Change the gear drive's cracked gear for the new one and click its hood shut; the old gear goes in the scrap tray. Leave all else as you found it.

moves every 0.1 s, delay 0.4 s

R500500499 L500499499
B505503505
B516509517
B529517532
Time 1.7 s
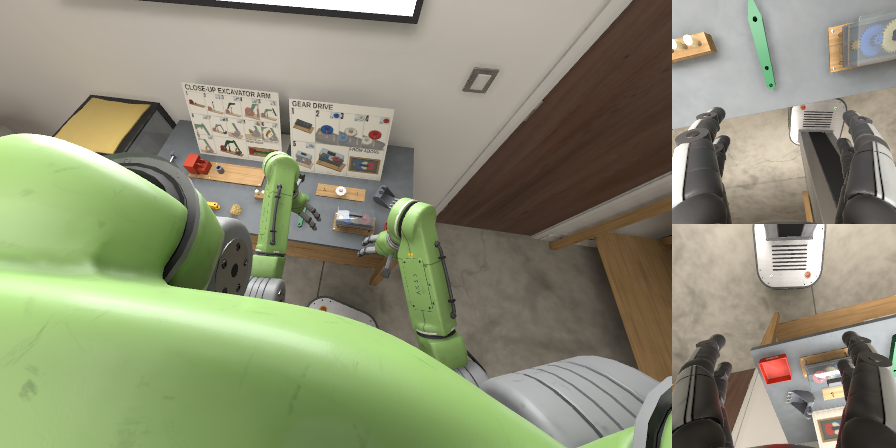C564 R535658297500600500407500538126t518426647i518574647m482574647r482426647e549613224 L464672339500600500593500463126t518574647i518426647m482426647r482574647e457625264

B539524543
B543527546
R498501507 B540524542
B529518532
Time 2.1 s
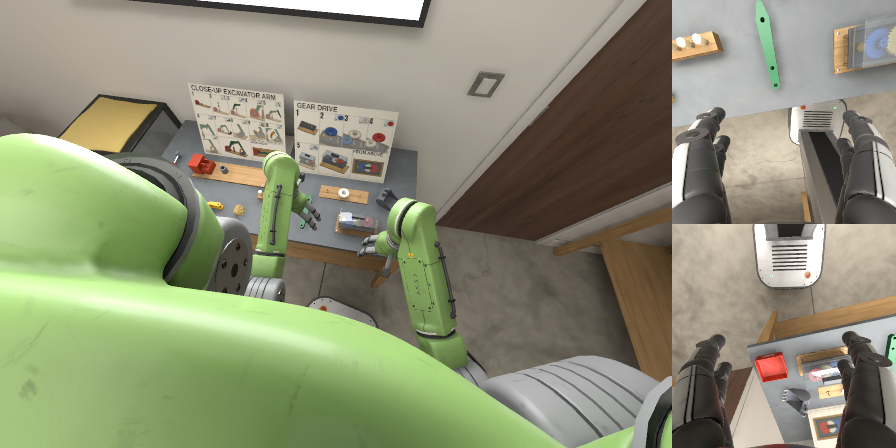C564 R535658299500600501407499538126t518426647i518574647m482574647r482426647e549613228 L464671341500600501593501463126t518574647i518426647m482426647r482574647e456625268

B514509517
hold
hold
hold
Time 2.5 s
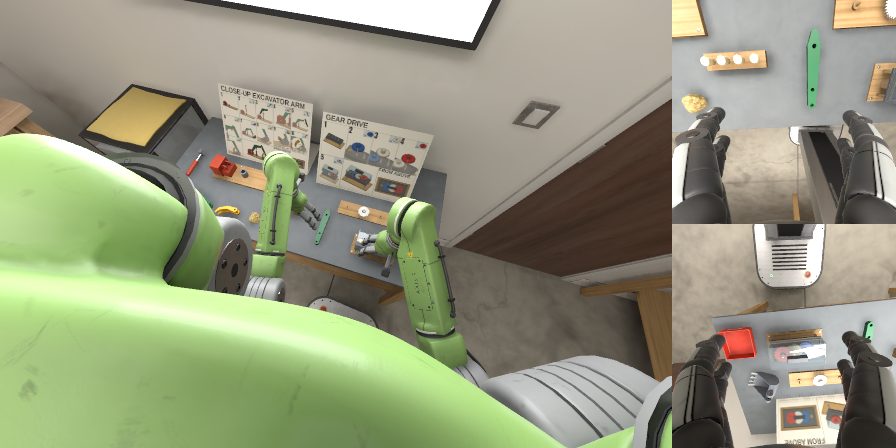C565 R535659295500600499407501538126t518426647i518574647m482574647r482426647e550612219 L464673337500600499593500463126t518574647i518426647m482426647r482574647e457624259

hold
hold
hold
hold
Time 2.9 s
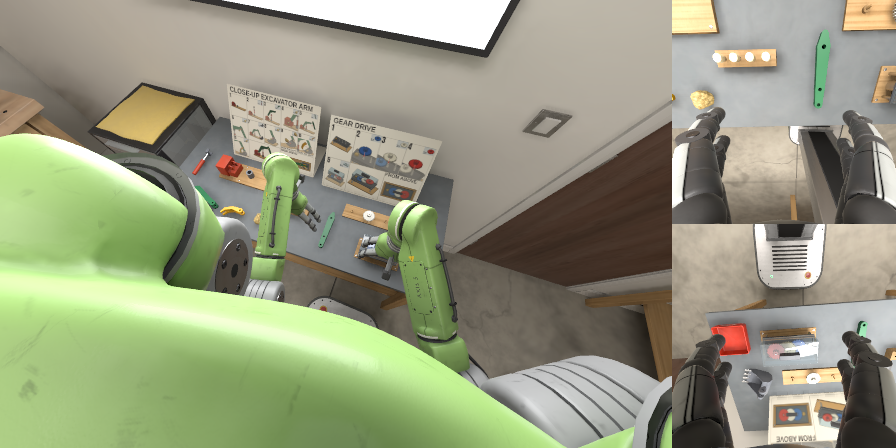C564 R535658298500600501407500538126t518426647i518574647m482574647r482426647e549613226 L464671339500600501593500462126t518574647i518426647m482426647r482574647e457624266

hold
L500498495
hold
R502500500500499500500t500504500i500496500m500496500r500504500 L503499498500501500500t500495500i500505500m500505500r500495500
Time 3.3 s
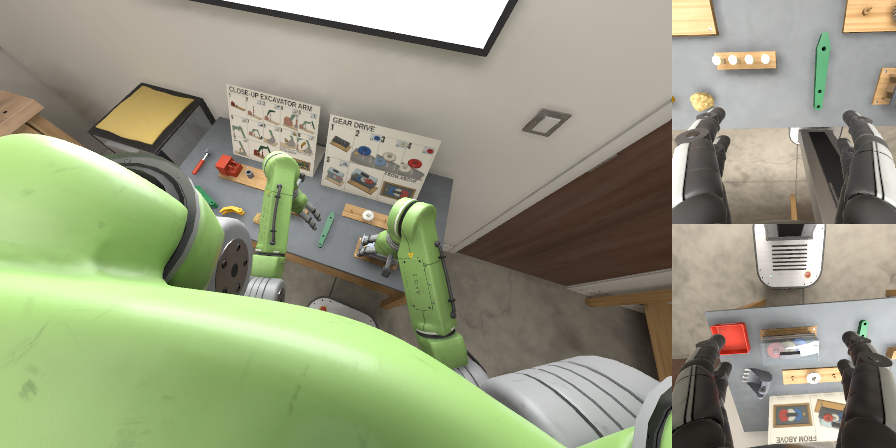C564 R535658297500600500407500538126t518426647i518574647m482574647r482426647e549613222 L464672338500600499593500463126t518574647i518426647m482426647r482574647e457624262

R505502503500496500500t500510500i500490500m500490500r500510500 L507500499500503500500t500490500i500510500m500510500r500490500
R509503505500492500500t500512500i500489500m500489500r500511500e499503502 L513501498500507500500t500488500i500512500m500512500r500488500
R515505506500488500500t500510500i500489500m500489500r500511500e499504503 L521501494500511500500t500490500i500511500m500511500r500489500
R500500499500500500500t500507500i500489500m500489500r500511500 L500500499500500500500t500493500i500511500m500511500r500489500
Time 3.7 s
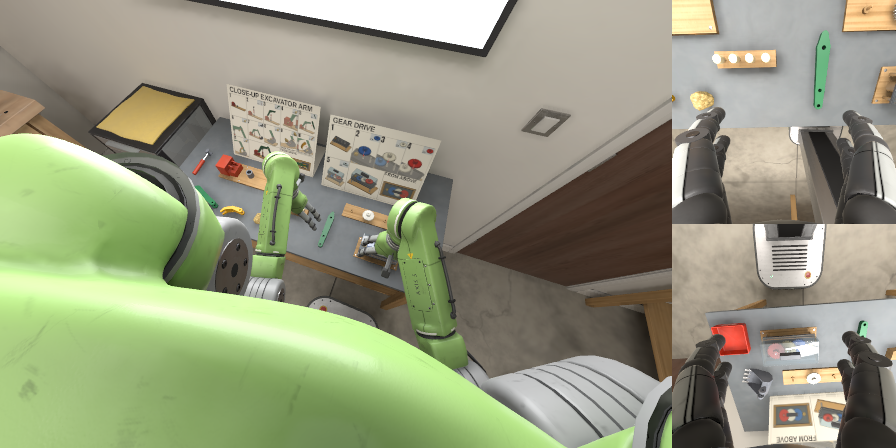C564 R535658298500600500407500537126t518427647i518573647m482573647r482427647e549613225 L464672339500600500593500462126t518573647i518427647m482427647r482573647e457624265

Rt500505500i500489500m500489500r500511500 Lt500495500i500511500m500511500r500489500
Rt500505500i500489500m500489500r500511500 Lt500495500i500511500m500511500r500489500
Rt500506500i500489500m500489500r500511500 Lt500494500i500511500m500511500r500489500
Rt500507500i500489500m500489500r500511500 Lt500493500i500511500m500511500r500489500
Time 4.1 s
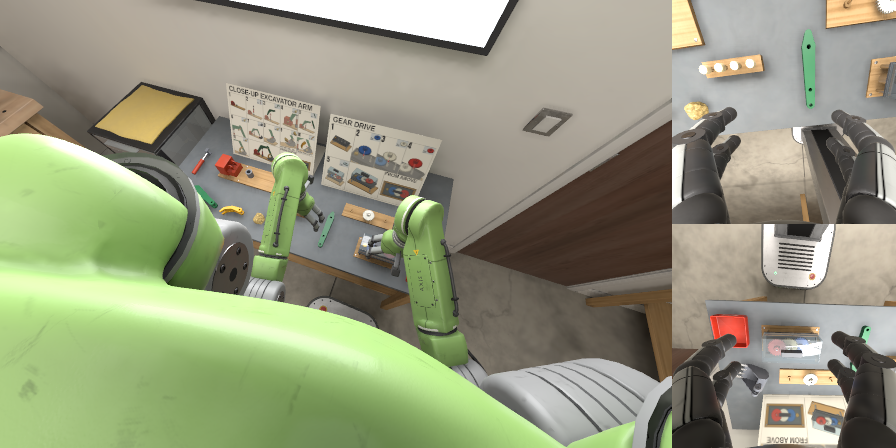C564 R538659298500600500404500529102t518441647i518558647m482558647r482442647e549613224 L468671337499600500589501455101t518559647i518442647m482442647r482558647e456624263

Rt500508500i500489500m500489500r500511500 L500499500t500492500i500511500m500511500r500489500
Rt500509500i500496500m500496500r500504500 Lt500491500i500512500m500512500r500488500
Rt500509500i500495500m500495500r500505500 Lt500491500i500511500m500511500r500489500
Rt500509500 Lt500491500i500505500m500505500r500495500
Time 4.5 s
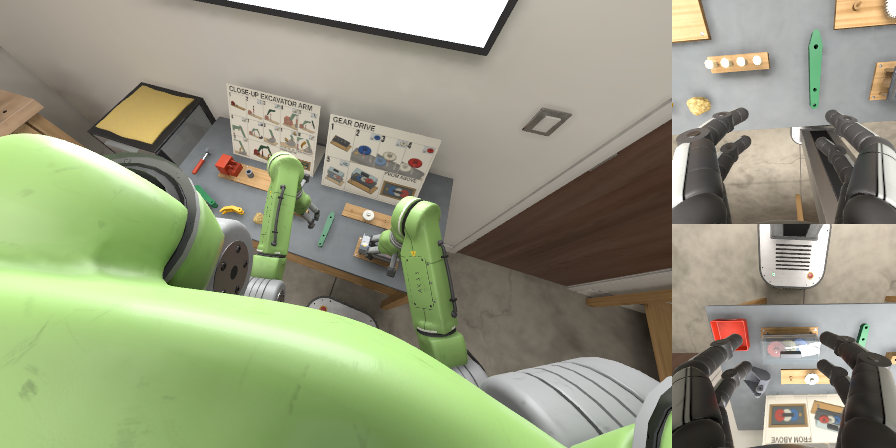C564 R537658298500600500405500532081t518448647i518545647m482545647r482455647e549613224 L467671338500600500591500458081t518552647i518455647m482455647r482545647e457624263

Rt500501500i500493499m500493499r500507499 Lt500490500i500505500m500505500r500495500
Rt500511498i500479496m500479496r500521496 Lt500496500i500502500m500502500r500498500
Rt500501500i500499500m500499500r500501500 Lt500493499i500515497m500515497r500485497
Rt500502500i500506501m500506501r500494501 Lt500498500i500501500m500501500r500499500
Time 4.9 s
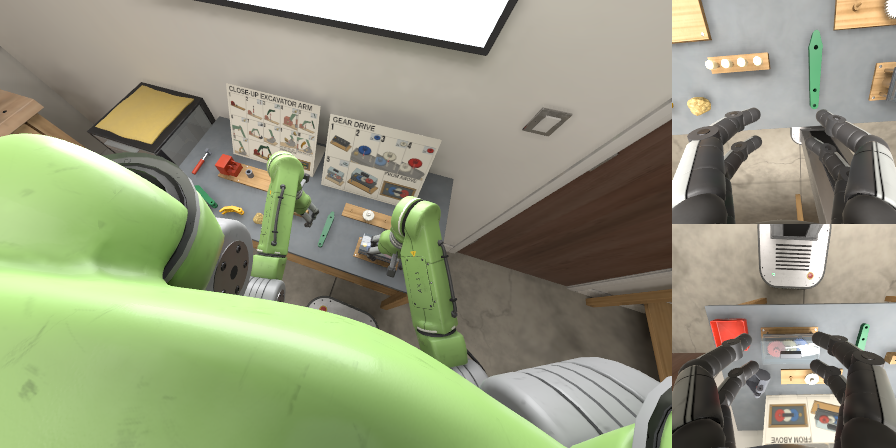C564 R537658298500600500405500532063t518459647i518538647m482538647r482462647e549613224 L467671338500600500591500458057t518541647i518467647m482467647r482533647e457624263

R503500500500498500500 L503500505500503500500t500496499i500503499m500503499r500497499
R507502501500494500500 L507500512500507500500t500497500i500494501m500494501r500506501
R512504502500490500500 L513500519500511500500
R517505503500486500500 L519499523500515500500
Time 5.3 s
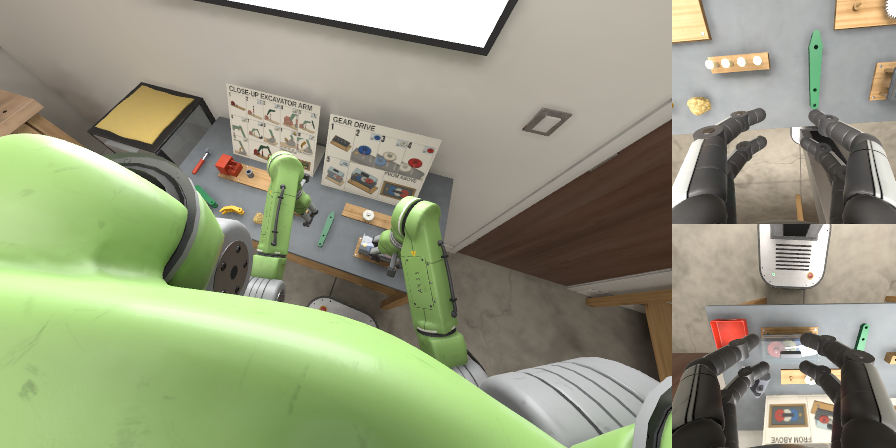C564 R537658298500600500405500532052t518463647i518531646m482531646r482469646e549613224 L467671338500600500591500458041t518533647i518476646m482476646r482524646e457624263

R520506504500483500500 L524499519500517500500
R521507504500482500500 L527499511501518500500
R522507504501482500500 L530499500501518499500
R522506504501482500500 L533499490501518499500
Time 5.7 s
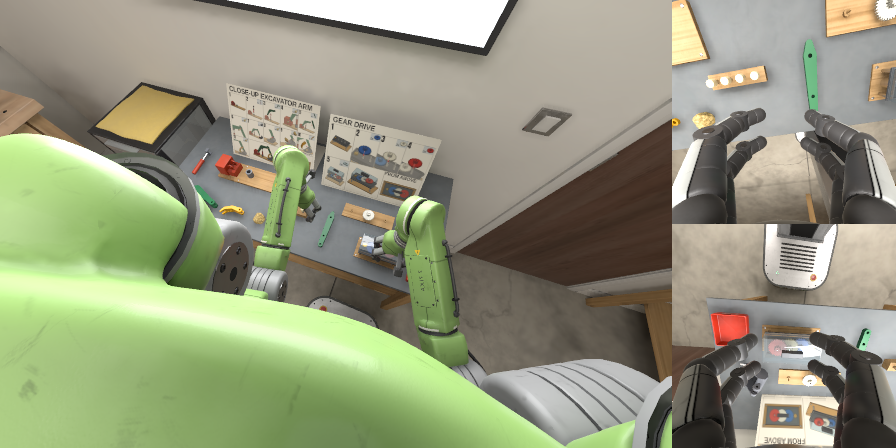C564 R542660299500600500402500519058t518463647i518537647m482537647r482463647e549613224 L472672346500600500583500445043t518530646i518471647m482471647r482529647e458624272

R521506503501482499500 L535500483500519500500
R521506503500482499500e500504505 L536500480500519500500e502499498
R521507504500482499500 L537500479500518499500
R522507505500482500500 L537500479500518499500
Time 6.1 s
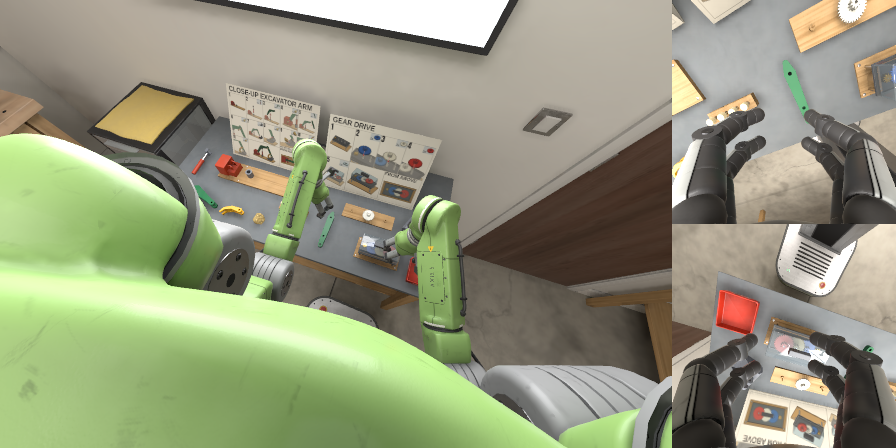C564 R551663301499600500400499492058t518463647i518537647m482537647r482463647e548612225 L484671347500600500566500425044t518530646i518470647m482470647r482530647e460624275

R522507504501482500500 L537500480500518499500
R521506504501482499500 L537500479499518499500
R521507504500482499500 L537500479499518499500
R521506504500482499500 L537500479500518499500
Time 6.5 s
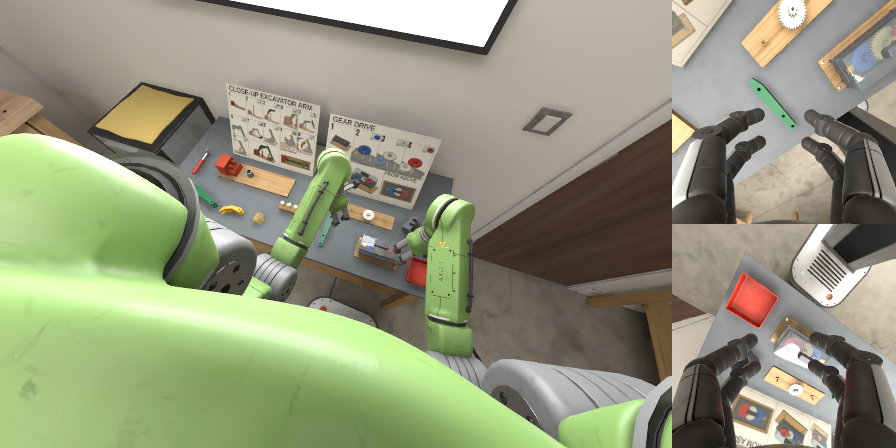C564 R560666303499600499406499466058t518463647i518537647m482537647r482463647e548613228 L500671339499600501543501410044t518530646i518470647m482470647r482530647e462624274

R521506504501482500500 L537500479500518499500
R521506504501482500500 L536500479499519499500
R521507504500482499500 L536500479499519500500
R521506504500482499500 L536500479500518500500
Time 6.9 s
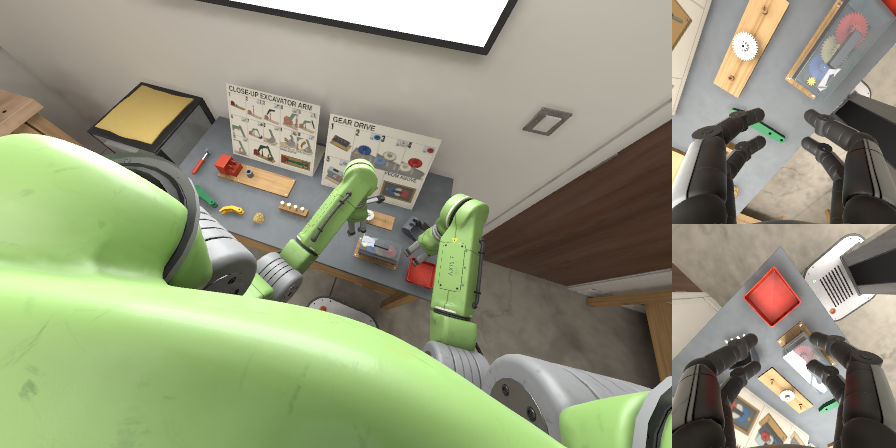C564 R569669305500600499418499442058t518463647i518537647m482537647r482463647e549613232 L516672330499600501517501402044t518530646i518470647m482470647r482530647e465624274

R521506504501482500500 L532504481500517499500
R521506504501482500500 L526509485499517499500
R520506503501483499500 L516513490499515499500
R519506503500484499500 L507514495500511499500
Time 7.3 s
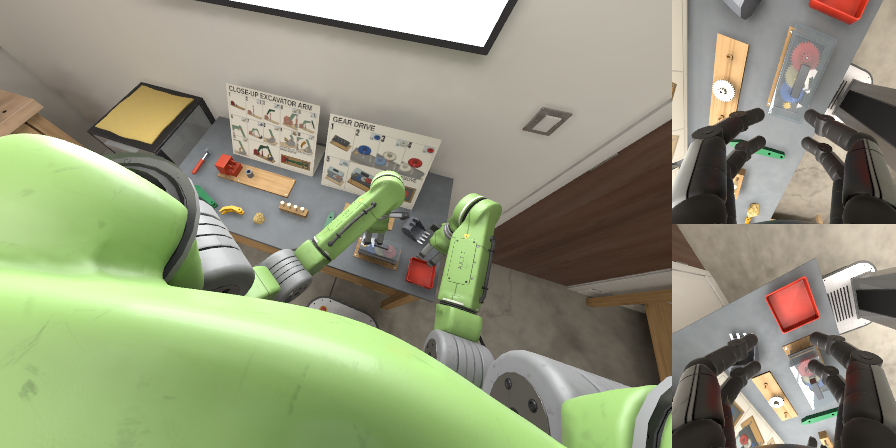C564 R578672308500600499437499422058t518463647i518537647m482537647r482463647e551613236 L531672322499600501490500401044t518530646i518470647m482470647r482530647e471623276

R514505503500486499500 L501510498500506499500
R510503502500490499500
R505501501501495500500
hold
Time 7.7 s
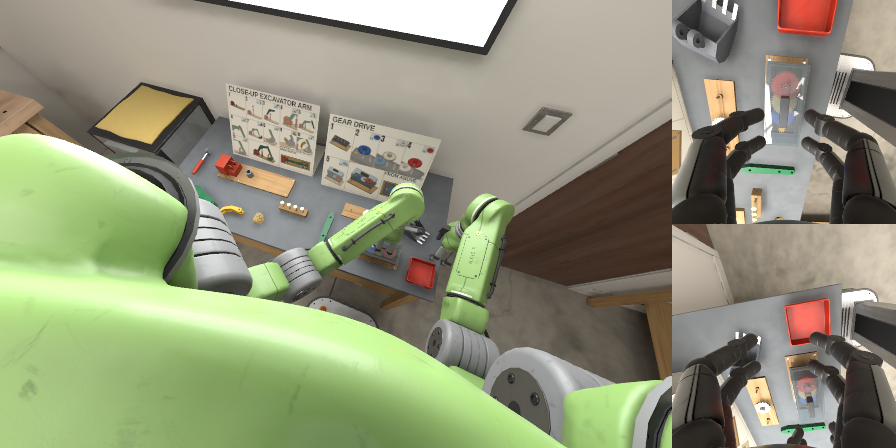C564 R587675309499600500458500409058t518463647i518537647m482537647r482463647e553613240 L539677317499600500469500405044t518530646i518470647m482470647r482530647e474624277

L499500499
R499499499500500499500
hold
hold
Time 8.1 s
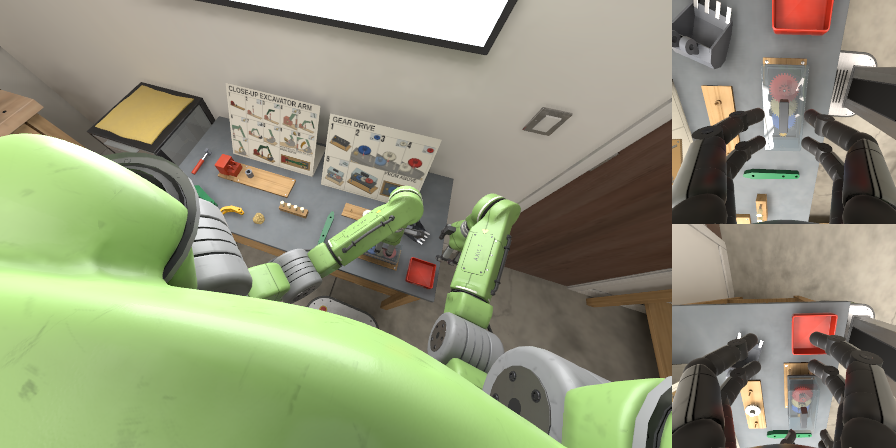C564 R590676310499600500467500405058t518463647i518537647m482537647r482463647e555613241 L539678317500600500467500406044t518530646i518470647m482470647r482530647e474625276

hold
R498499499
R498499498 L498499499
hold
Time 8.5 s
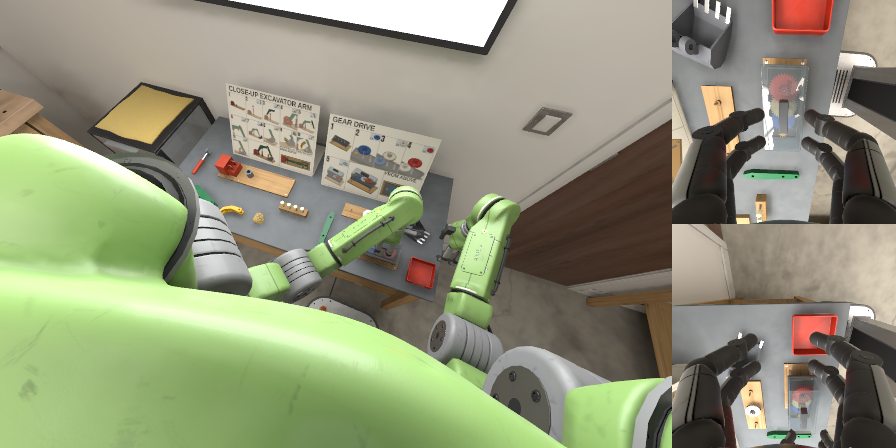C564 R590676310500600500467500405058t518463647i518537647m482537647r482463647e555613241 L539678317500600500467500405044t518530646i518470647m482470647r482530647e474625277

L499499499
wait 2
L499507500t500496500i500504500m500504500r500496500
L499515500501501500500t500495500i500505500m500505500r500495500
L499519500t500495500i500505500m500505500r500495500
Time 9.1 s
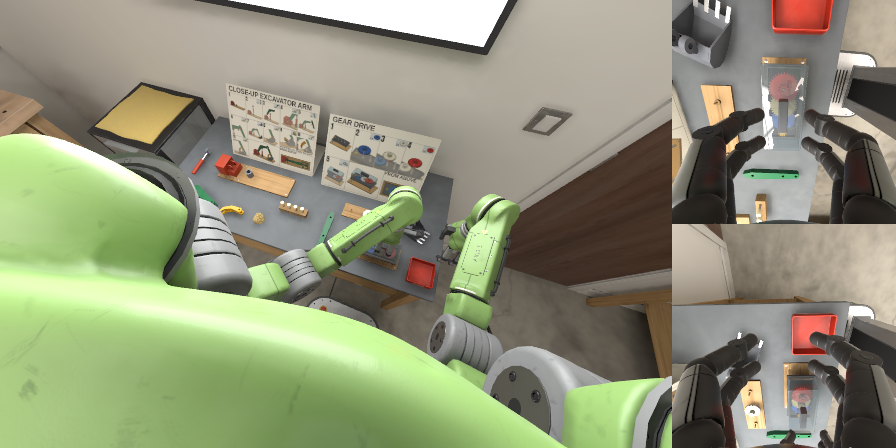C564 R590676310500600500467500405058t518463647i518537647m482537647r482463647e555613241 L539678317500600500467500405044t518530646i518470647m482470647r482530647e474625277

L499519500t500495500i500505500m500505500r500495500
L499515500t500495500i500505500m500505500r500495500
L499510499t500495500i500505500m500505500r500495500
L499505499t500495500i500505500m500505500r500495500
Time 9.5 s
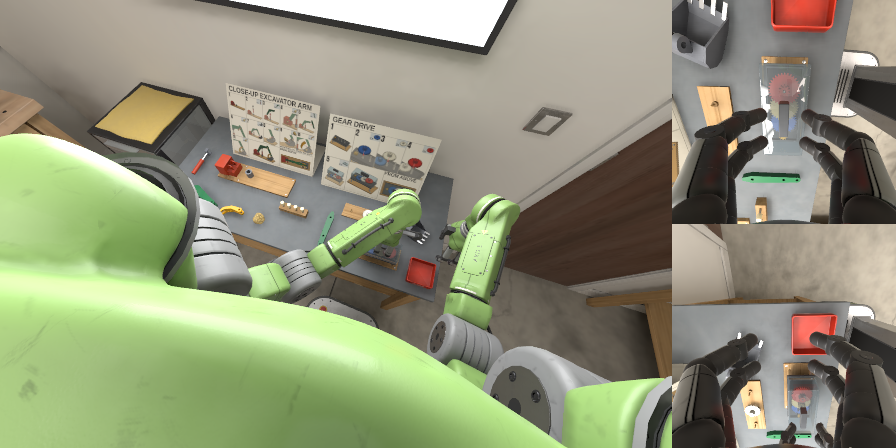C564 R590676310500600500467500405058t518463647i518537647m482537647r482463647e554613241 L539684317500600500467500406035t518525646i518474647m482474647r482526647e474626276

L499501499t500495500i500505500m500505500r500495500
Lt500495500i500505500m500505500r500495500
Lt500495500i500505500m500505500r500495500
Lt500495500i500505500m500505500r500495500
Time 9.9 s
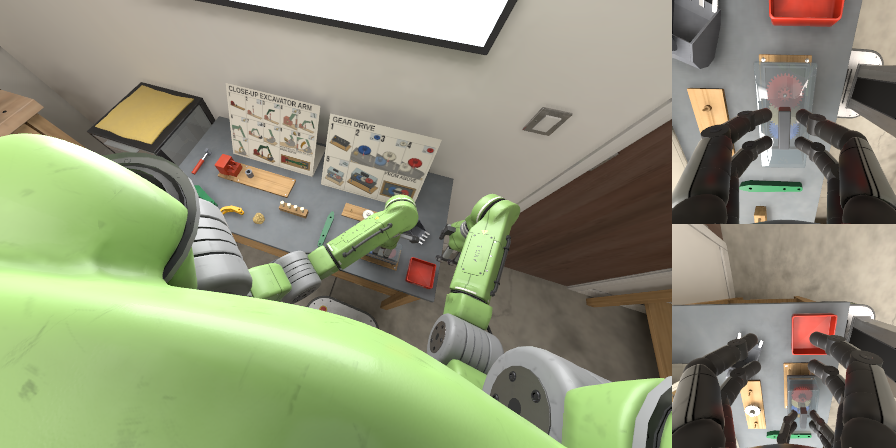C564 R590676310500600500467500405058t518463647i518537647m482537647r482463647e554613241 L539689317500600501467500406023t518519646i518480647m482480647r482520647e474628276

Lt500498500i500505500m500505500r500495500
Lt500501500i500501500m500502500r500495500
Lt500488494i500517492m500517492r500483492
Lt500475487i500533481m500533481r500468481
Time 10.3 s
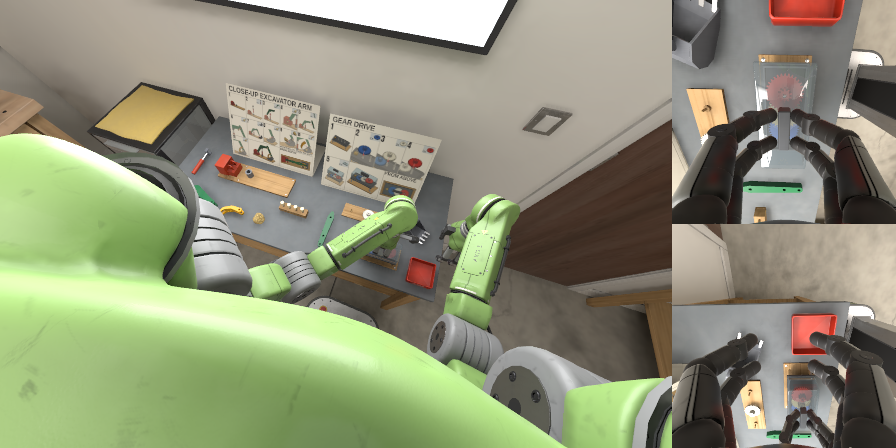C564 R590676310500600500467500405058t518463647i518537647m482537647r482463647e555613241 L539688317500600501467501406012t518514647i518485647m482486647r482514647e474628276

Lt500468480i500543469m500543469r500457468
hold
Lt500470481r500459470
hold
hold
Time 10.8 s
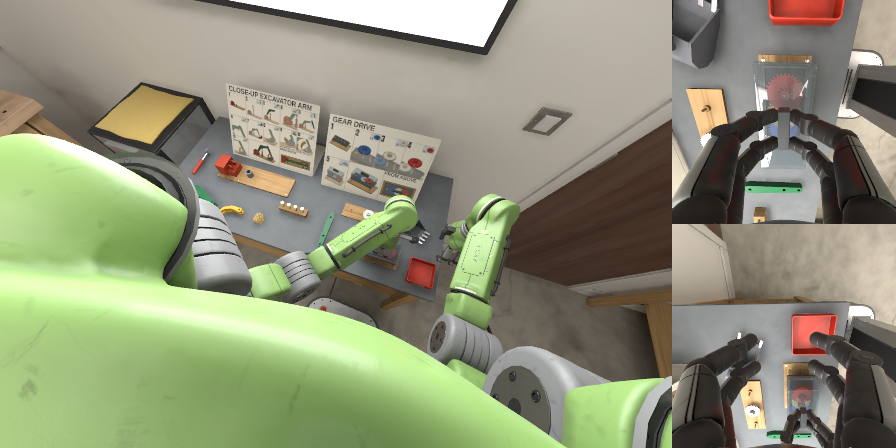C564 R590676310500600500467500405058t518463647i518537647m482537647r482463647e554613241 L539689317500600501467500406007t518511646i518488646m482488646r482511646e474628276

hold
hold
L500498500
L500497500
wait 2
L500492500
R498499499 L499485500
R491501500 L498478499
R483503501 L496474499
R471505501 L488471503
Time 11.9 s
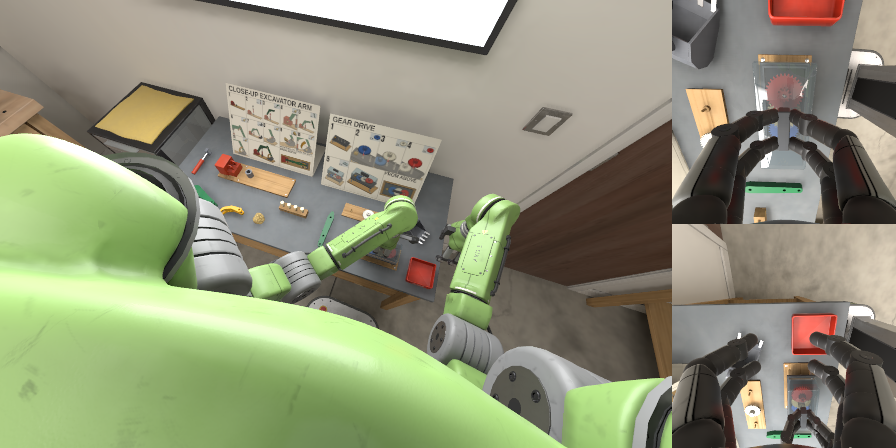C564 R590676310500600500467500405058t518463647i518537647m482537647r482463647e554613241 L539688317500600501466501406007t518511645i518488646m482488646r482511646e474628276

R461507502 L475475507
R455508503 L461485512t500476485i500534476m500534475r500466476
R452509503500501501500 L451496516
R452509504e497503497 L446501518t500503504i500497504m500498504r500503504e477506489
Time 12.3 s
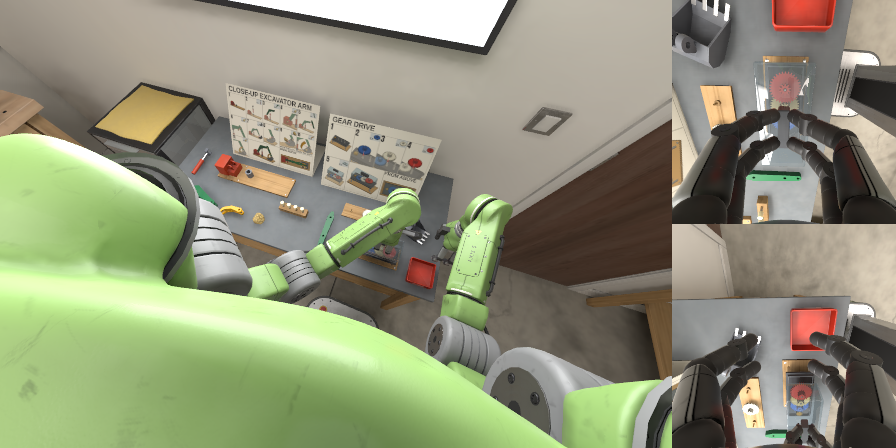C564 R583677311500600500467500405058t518463647i518537647m482537647r482463647e552614239 L537677318500600501467501406000t518505643i518496642m482495643r482504642e472625276

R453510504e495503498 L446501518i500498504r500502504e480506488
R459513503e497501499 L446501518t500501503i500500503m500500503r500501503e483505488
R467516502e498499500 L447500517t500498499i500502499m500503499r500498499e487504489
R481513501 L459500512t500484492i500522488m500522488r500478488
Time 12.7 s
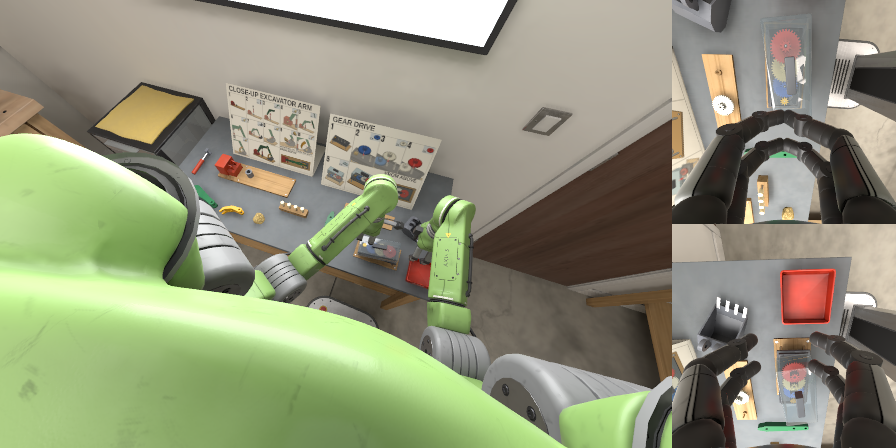C564 R564681312500600500466500406058t518463647i518537647m482537647r482463647e550615237 L519673325501600501467501406000t518505644i518495644m482495644r482505644e464625272

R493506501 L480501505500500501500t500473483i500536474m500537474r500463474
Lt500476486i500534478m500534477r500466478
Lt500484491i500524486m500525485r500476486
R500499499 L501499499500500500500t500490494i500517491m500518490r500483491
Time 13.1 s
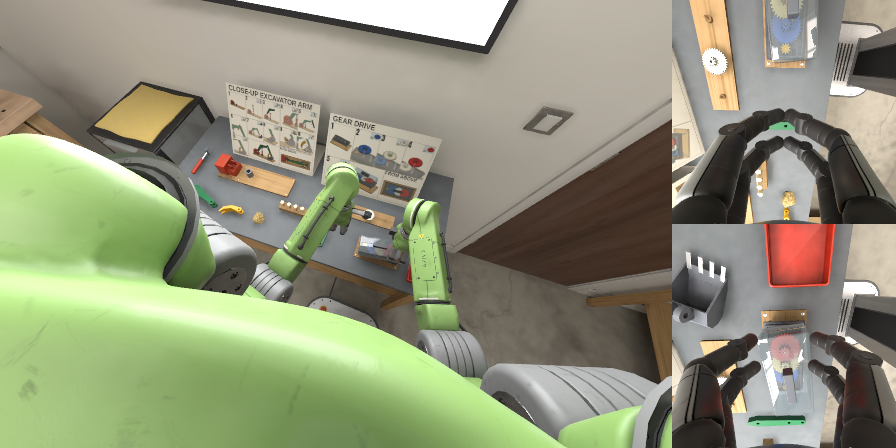C564 R550686314500600500466500406058t518463647i518537647m482537647r482463647e549615237 L498673332501600500467501406000t518506646i518494646m482494646r482506646e458626267

R500493499 L505499497t500496496i500509494m500510493r500491494
R500486499 L511500494500499500500t500512499i500491499m500491499r500509499
R508480498 L522500490500498500500t500524501i500475502m500475501r500525501
R520477497 L532500487500497500500t500525502i500472503m500473502r500527502
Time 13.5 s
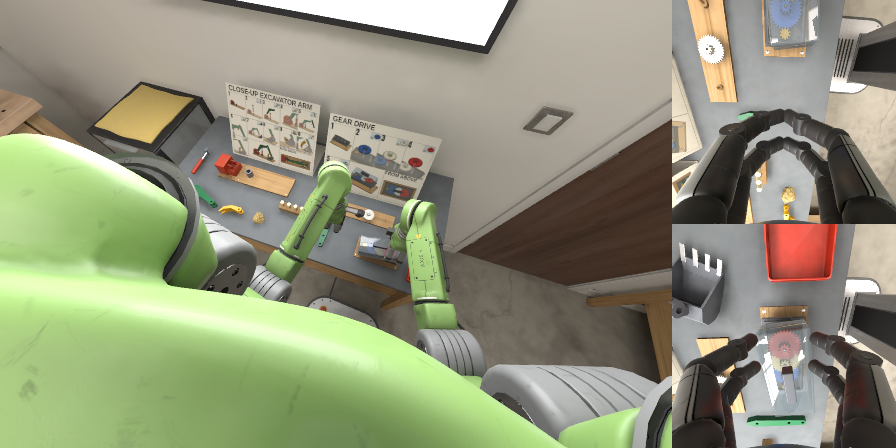C564 R550687314500600500466500406058t518463647i518537647m482537647r482463647e548615237 L497673332500600500467500406000t518505646i518495646m482495646r482505645e458626267

R534482496e503497500 L540500484500497500500t500516501i500480502m500480502r500520502
R544490496e505501503 L544499482500497500500m500492500
R550496495 L546499481500497500500t500501500i500498500r500502500
R551497495 L546499482500497499500t500499500
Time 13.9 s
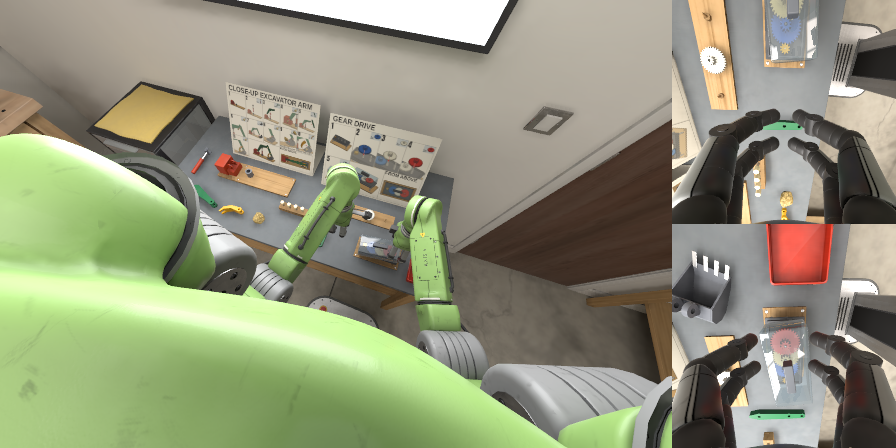C564 R554679313500600500467500406058t518463647i518537647m482537647r482463647e549613236 L506673328500600500469500405034t518526646i518477647m482476646r482524646e460625269

R548498495 L543500483500497499500m500501500r500499500
R544497496 L538501484500497499500i500501500
R534497496 L527505488500497499500t500499500
R523498497 L514509494
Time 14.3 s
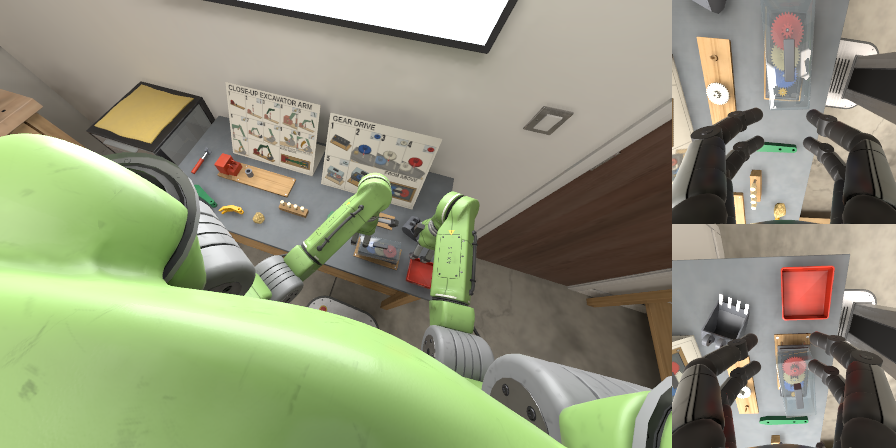C564 R574676312499600500466500406058t518463647i518537647m482537647r482463647e551612238 L525673321499600500473500404048t518532646i518468647m482468646r482532647e466623273

R512498498 L505508497499499499500t500499500i500501499m500501500r500499500
hold
hold
R498499499500500499500
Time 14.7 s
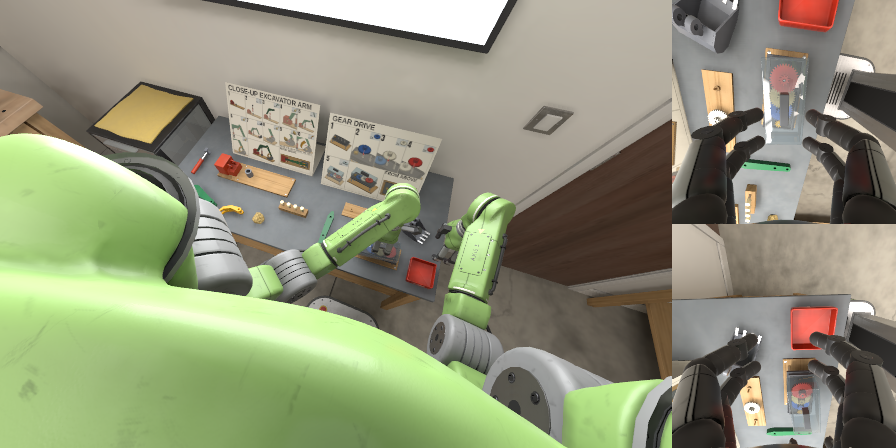C564 R589675311499600500467500406058t518463647i518537647m482537647r482463647e554612241 L537675316499600501477500403046t518531646i518469647m482469647r482531647e472623275

hold
hold
hold
L499500500
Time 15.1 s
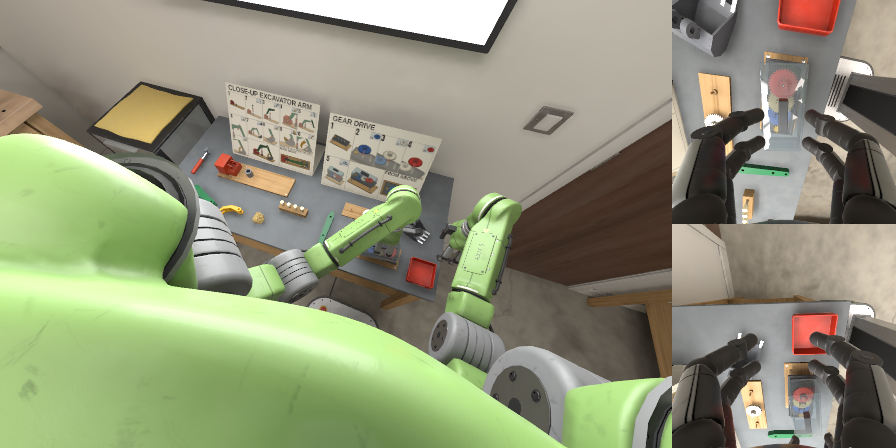C564 R590675310500600500466500406058t518463647i518537647m482537647r482463647e555612242 L537676316500600500477500403045t518530646i518470646m482470647r482530647e473623276

L499501500
hold
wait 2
L499506499t500496500i500504500m500504500r500495500
L499514499m500505500
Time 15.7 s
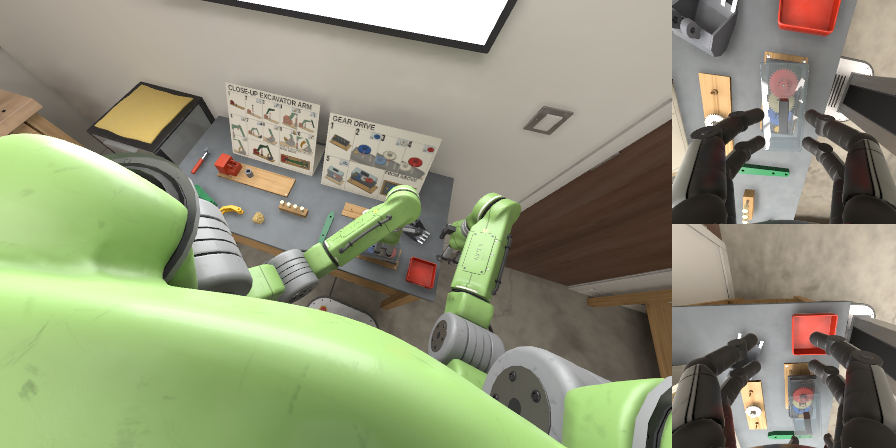C564 R590675310500600500466500406058t518463647i518537647m482537647r482463647e555612242 L537677316500600500477500403045t518530646i518470646m482470647r482530647e473623276

L499519499t500496500i500504500m500505500r500495500
L499519500t500496500i500504500m500505500r500495500
L500514500t500496500i500504500m500505500r500495500
L499509499t500496500i500504500m500505500r500495500
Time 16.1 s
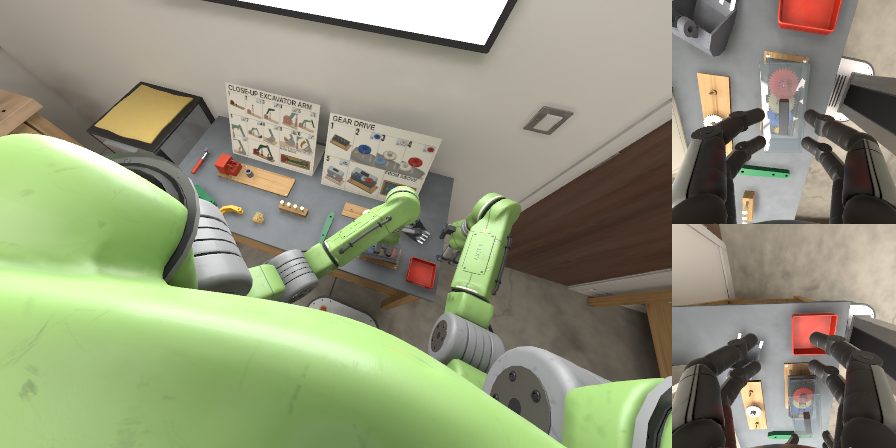C564 R590675310500600500466500406058t518463647i518537647m482537647r482463647e555612242 L537680316500600500477499403039t518527646i518472646m482473646r482527647e473624276

L499504498t500496500i500504500m500505500r500495500
L499501499t500496500i500504500m500505500r500495500
Lt500496500i500504500m500505500r500495500
Lt500496500i500504500m500505500r500495500
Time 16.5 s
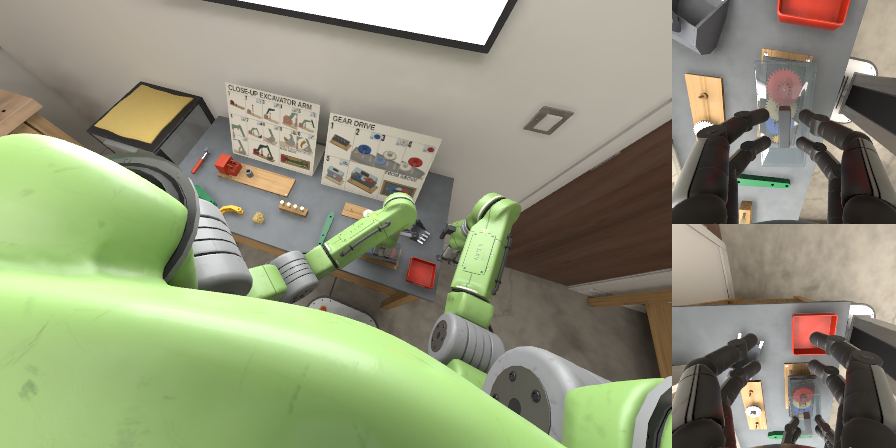C564 R590675310500600500466500406058t518463647i518537647m482537647r482463647e555612241 L537686316500600500477499403030t518523646i518477646m482478646r482522647e472626275

Lt500496500i500504500m500505500r500495500
Lt500496500i500504500m500505500r500495500
Lt500496501i500504501m500505500r500500499
Lt500496501i500504501m500505500r500501500
